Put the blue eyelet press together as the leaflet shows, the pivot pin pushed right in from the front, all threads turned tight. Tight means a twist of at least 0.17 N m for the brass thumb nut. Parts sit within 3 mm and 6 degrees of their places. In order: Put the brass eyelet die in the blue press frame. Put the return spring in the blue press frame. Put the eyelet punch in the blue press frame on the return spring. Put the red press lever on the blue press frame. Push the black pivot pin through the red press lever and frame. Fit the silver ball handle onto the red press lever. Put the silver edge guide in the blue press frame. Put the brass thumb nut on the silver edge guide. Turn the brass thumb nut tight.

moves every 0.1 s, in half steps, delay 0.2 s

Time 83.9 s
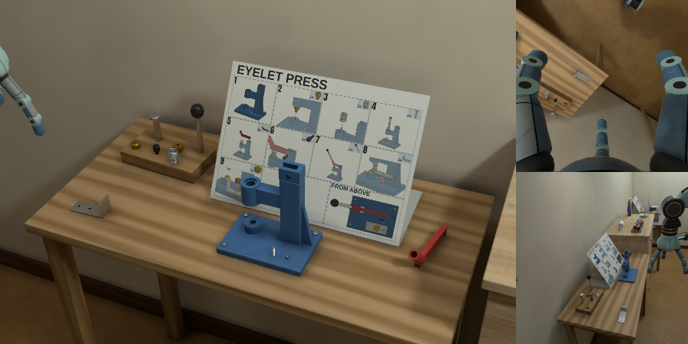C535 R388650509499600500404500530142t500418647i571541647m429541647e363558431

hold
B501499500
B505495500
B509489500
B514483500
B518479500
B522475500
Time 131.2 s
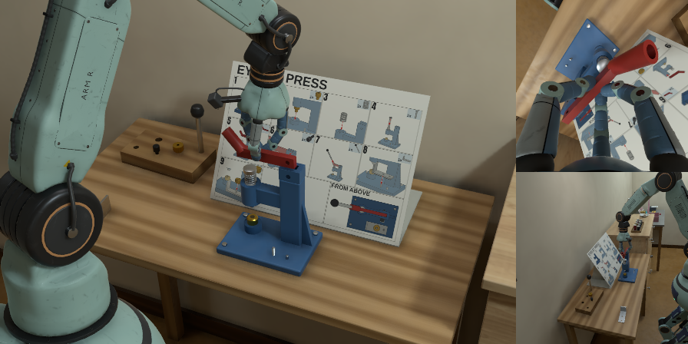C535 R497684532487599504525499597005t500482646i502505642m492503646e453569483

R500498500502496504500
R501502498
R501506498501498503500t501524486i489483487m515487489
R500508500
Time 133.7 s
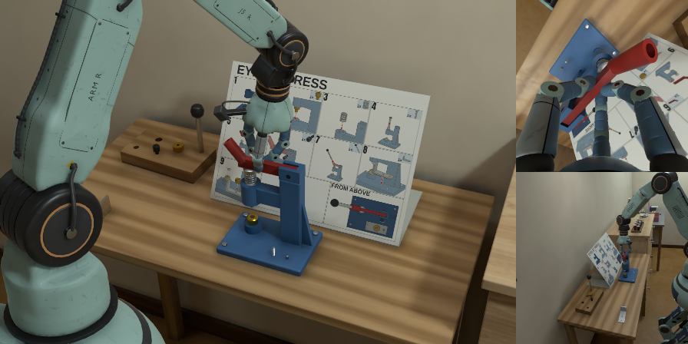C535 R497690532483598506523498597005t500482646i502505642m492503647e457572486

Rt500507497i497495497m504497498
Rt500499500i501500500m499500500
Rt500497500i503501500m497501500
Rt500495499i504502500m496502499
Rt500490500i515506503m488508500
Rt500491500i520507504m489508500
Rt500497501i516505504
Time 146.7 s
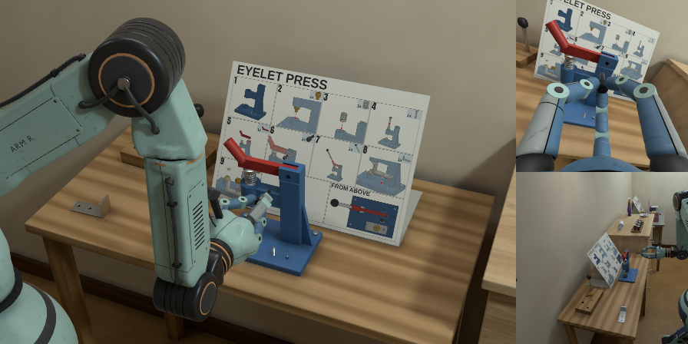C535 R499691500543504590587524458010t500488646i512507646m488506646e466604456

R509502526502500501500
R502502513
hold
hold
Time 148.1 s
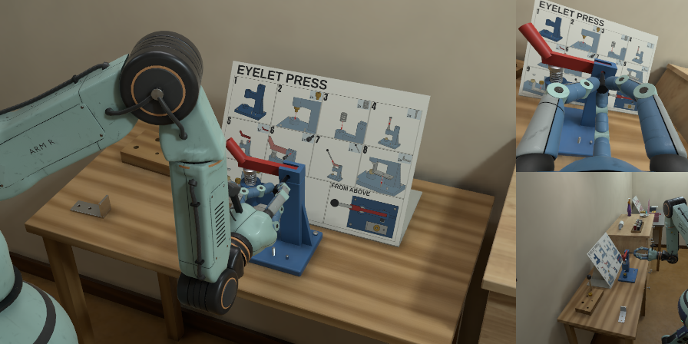C535 R504693510544498590587527458010t500488646i512507646m489506646e468608463

R504500509
R504500509
R504498509
R504500509
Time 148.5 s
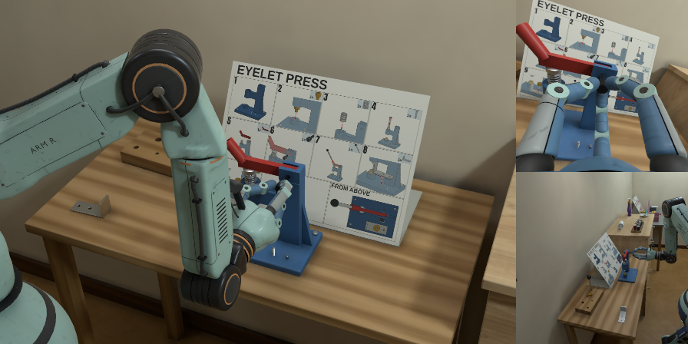C535 R505693512544498590587527458010t500488646i512507646m489506646e468608465

R504500509
R504500509
R505500512
R505500512
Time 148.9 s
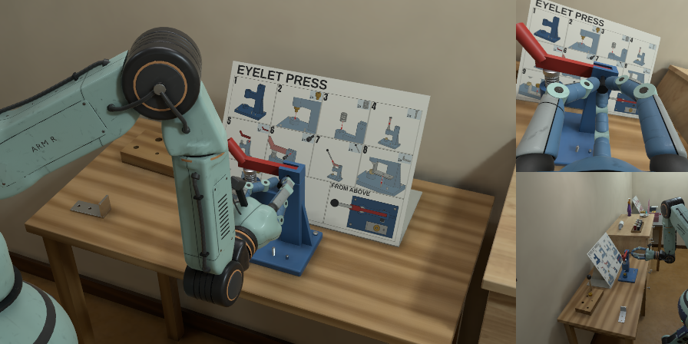C535 R506693513544498590587527458010t500488646i512507646m489506646e468608467

R503500511
R504498509
R504498509
R503500511
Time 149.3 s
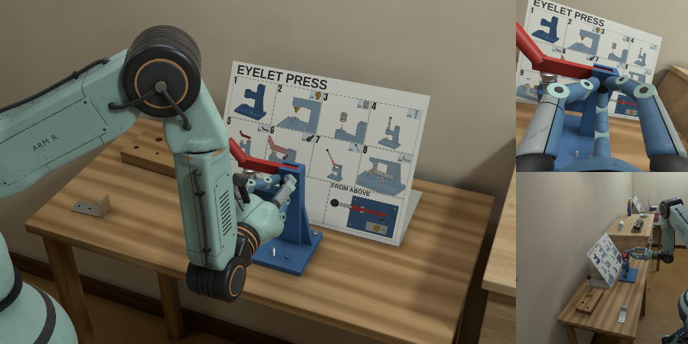C535 R507693516544498590587527458010t500488646i512507646m489507646e468608469

R503500511
hold
R501500503
hold
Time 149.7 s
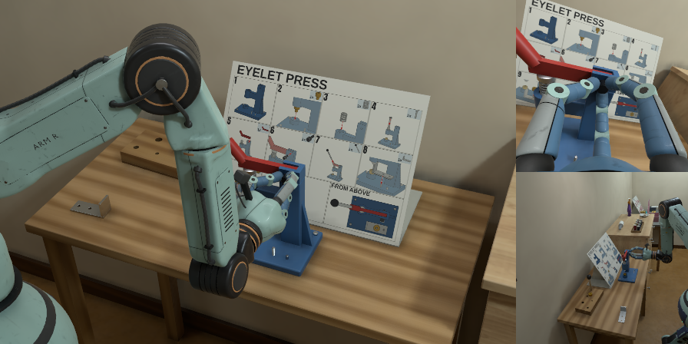C535 R508693517544498590587527458010t500488646i512507646m489507646e467608470

hold
Rt500511494i485490491m514493492
Rt500504499i495497498m505497498
Rt500499500i501501500m499500500
Rt500497500i503502500m497501500
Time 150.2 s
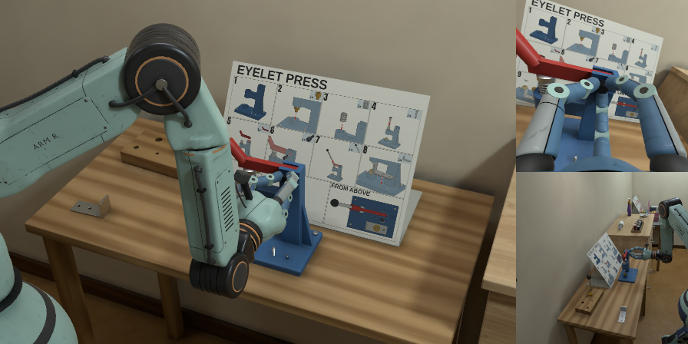C535 R508693517544498590587527458010t500488646i512507647m488507646e467608470

Rt500495500i504502500m496502500
Rt500492500i506503500m494503500
Ri504502500m494504500
Rt500494500m494504500
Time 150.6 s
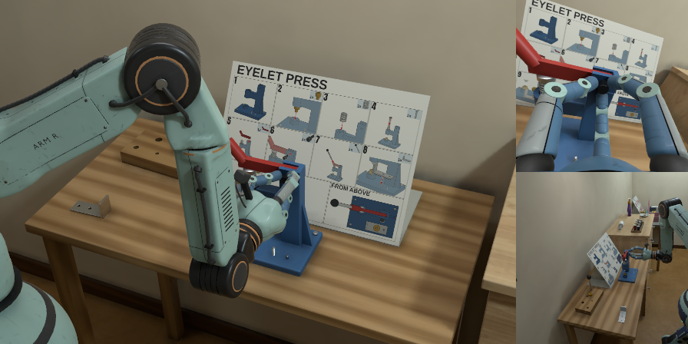C535 R508693517544498590587527458019t500483646i516510647m485508646e467608470

R498500499t500498500m495503501
R493500487t500501500m496502501
R486500472m500500501
R475494451497498498500t500501500m502499500
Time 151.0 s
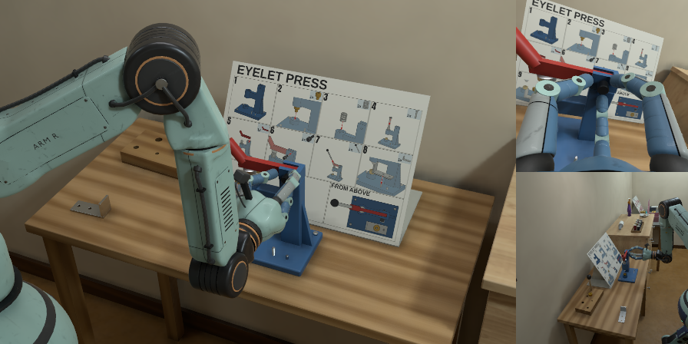C535 R507693516544498590587527458029t500478646i518511647m479512647e468608469

R462486442489496499500
R450462463471494498500m502499500
R441438494454490497500
R441424527443486495500
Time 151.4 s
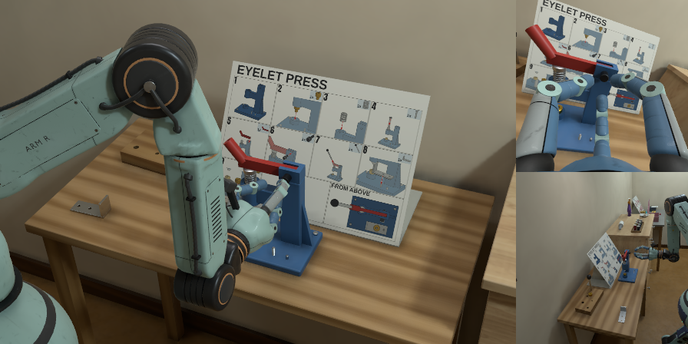C535 R500689507542507591588522458027t500479646i518511647m481511647e463599461

R447422546441486494500
R454428557441484494500
R455434564441480494500
R457446572442476493500
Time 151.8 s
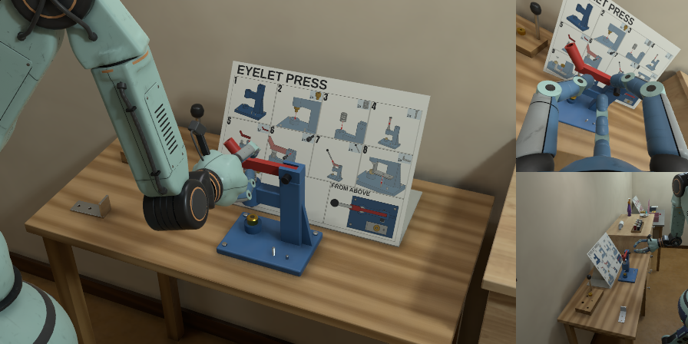C535 R488674515534542584593501462026t500479646i518511647m482511647e429569470

R461460581445472492500
R466474589449468492500
R468486597452464491500
R470498598457462492500
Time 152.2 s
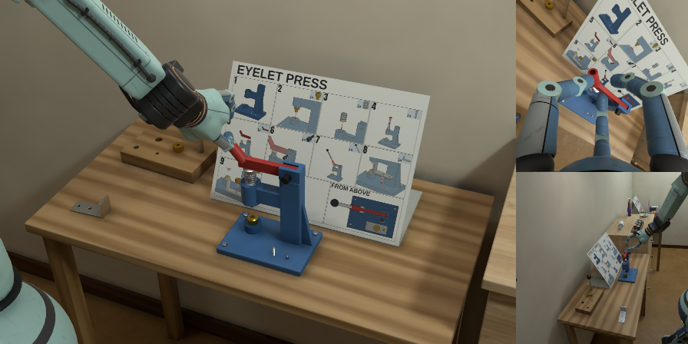C535 R479666532522572566598484486026t500479646i518511647m482511647e404561475

R472506602460458493500
R474516598464458494500
R475522601464456494500
R476526599468458496500
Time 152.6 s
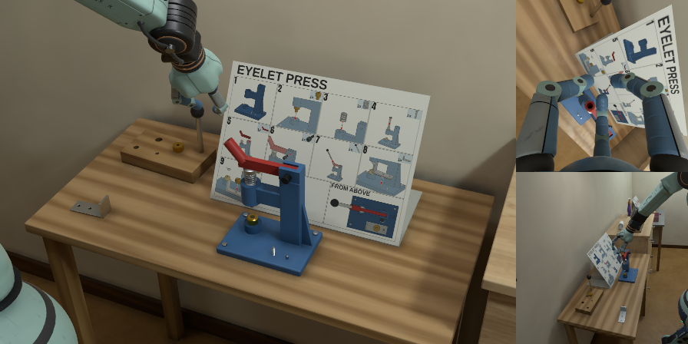C535 R472667553510588546595479521026t500479646i518511647m482511647e407563483

R478528600468456496500
R478528600470456497500
R477530602470458497500
R478530600470458497500
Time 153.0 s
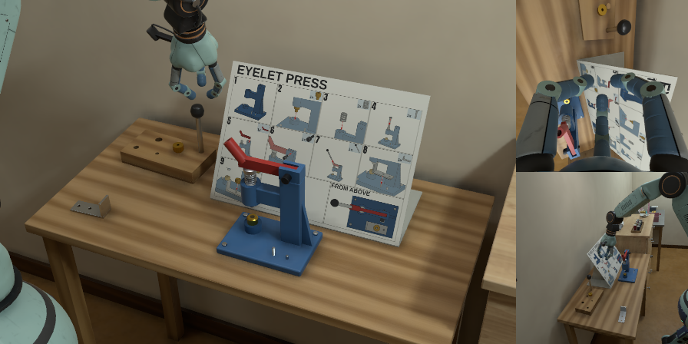C535 R467673575501597525582485555026t500479646i518511647m482511647e415573500

R478532596472460496500
R483544578477468496500
R486556557483476497500
R494552531492486498500
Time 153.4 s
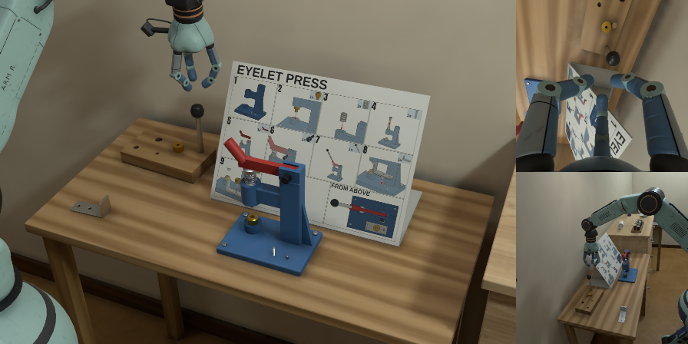C535 R462681594499600503562498578026t500479646i518511647m482511647e420591521

R499540511
R499520502
hold
hold
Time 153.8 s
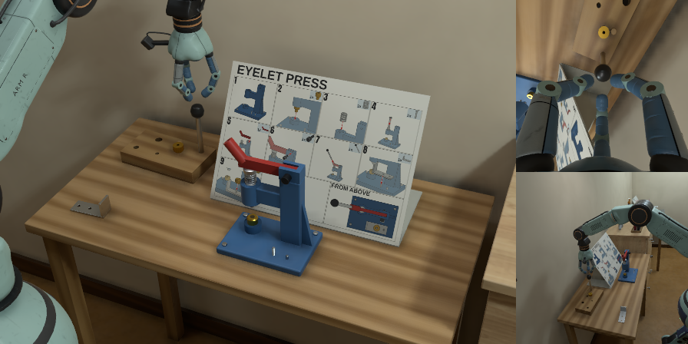C535 R461690598500600499557501582026t500479646i518511647m482511647e421598526

hold
R502514501502500501500t500492500i506503500m494503500
R503528502
R501540503t500494500
R501542503
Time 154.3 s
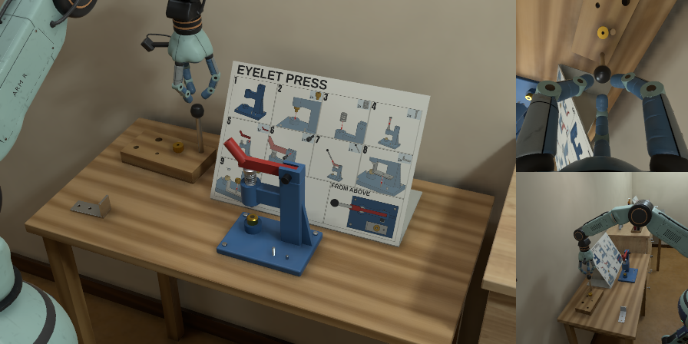C535 R461692598499600500557500582032t500475646i520512647m480512647e422599527

R500536500
R500526500
R500512500
R500504500
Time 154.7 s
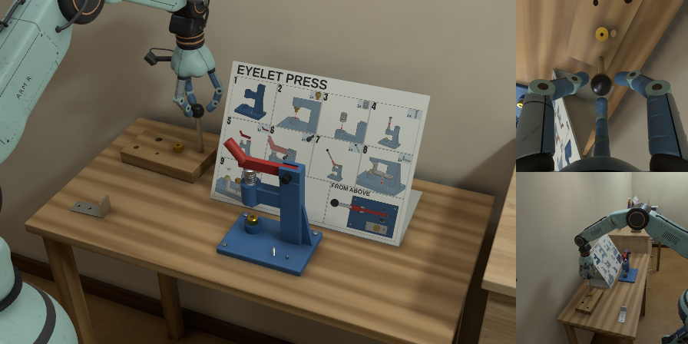C535 R462700598499600500557500582040t500472646i524514647m476514647e423602529

hold
hold
Rt500505500i495497500m505497500
hold
Ri495497500m505497500
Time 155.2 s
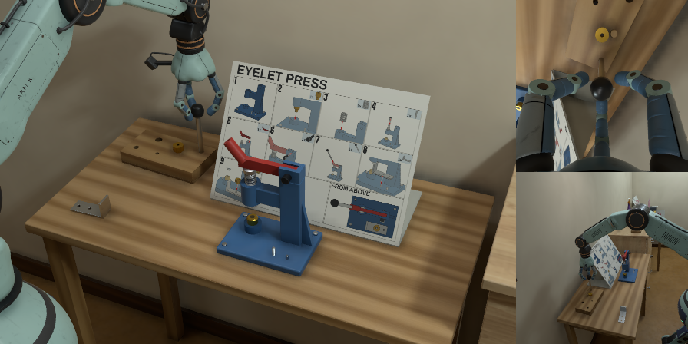C535 R462701598499600500557500582038t500473646i524514647m476514647e423602529

Rt500505500i495497499m505497499
Rt500505500i495497500m505497500
Rt500501500i499499500m501499500
Rt500505497i492495496m509495496
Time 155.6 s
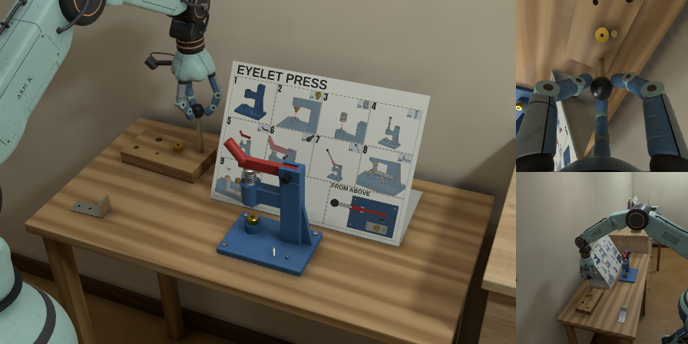C535 R462701598499600500557500582027t500478647i519511647m481511647e423602529

Rt500511495i484491491m516491491
Rt500516492i479488487m521488487
Ri480489488m520489488
R500492500i481489489
R500476500m519489489
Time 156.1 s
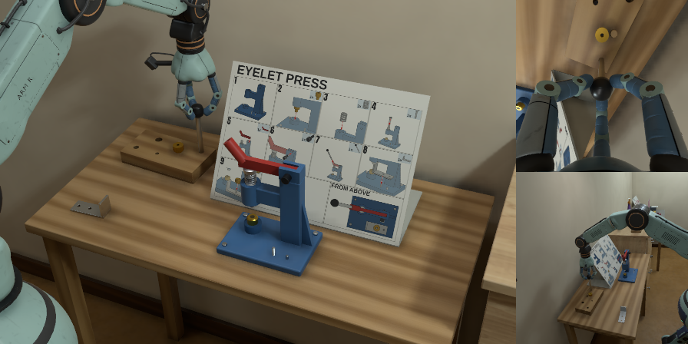C535 R462701598499600500557500582024t500479646i517510646m483510646e423602529

R500460500
R499446497
R497430489497494498500
R490416476491482492500
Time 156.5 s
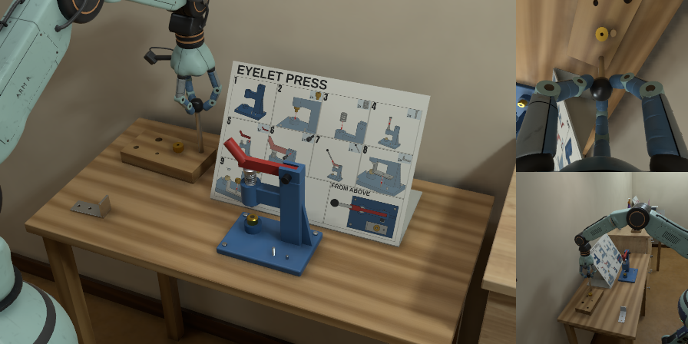C535 R462695598499600501557500582024t500479646i517510646m483510646e422599527

R481412460484470484500
R476414445480462479500
R475416438476456477500
R476416433474454474500
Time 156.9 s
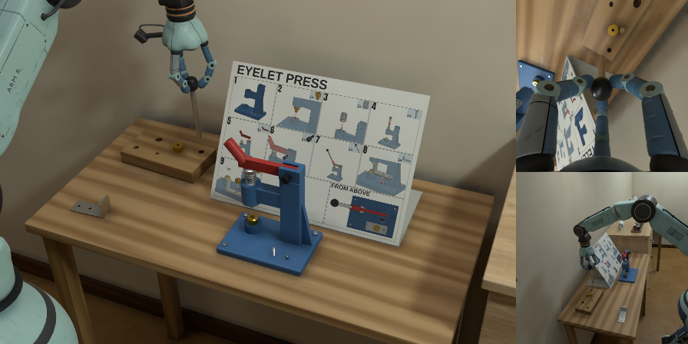C535 R459678591508599493543502590024t500479646i517510646m483510646e415587520

R477420432474456474500
R477422427473456475500
R483430421472458477500
R492440413470462476500
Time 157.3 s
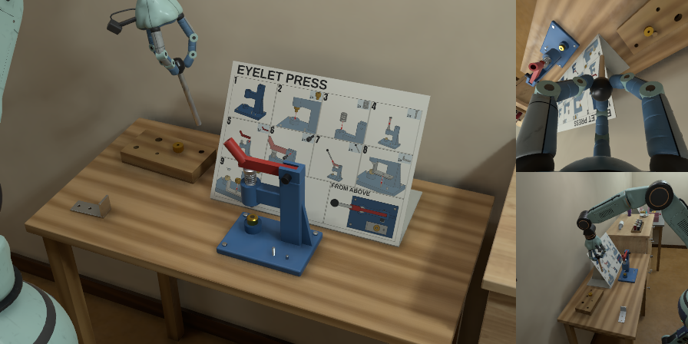C535 R455660577531594483513514598024t500479646i517510646m483510646e403574508

R502458407470468476500
R515482408473476478500
R524504422479484484500
R528524451488492493500
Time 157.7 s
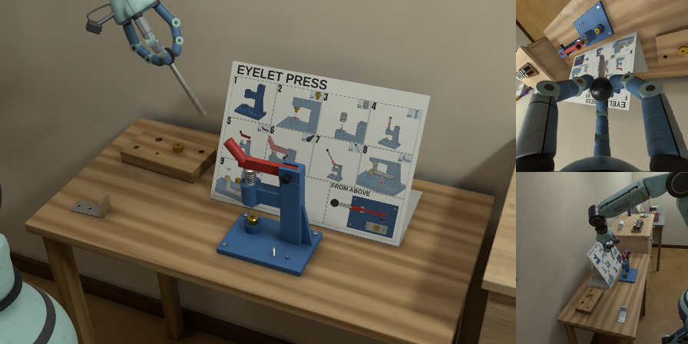C535 R455649558551582476491533594024t500479646i517510646m483510646e396565494

R525528475
R518520489498500499500i481490489m518488489
R507508495
R501504498
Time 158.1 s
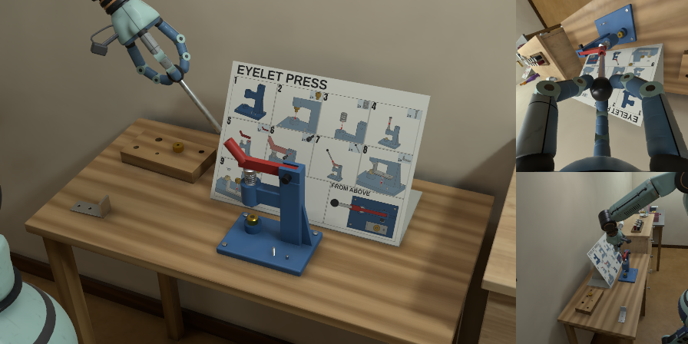C535 R460653548557578473488540591024t500479646i517510646m483510646e397564492

hold
hold
hold
R498502499498500499500
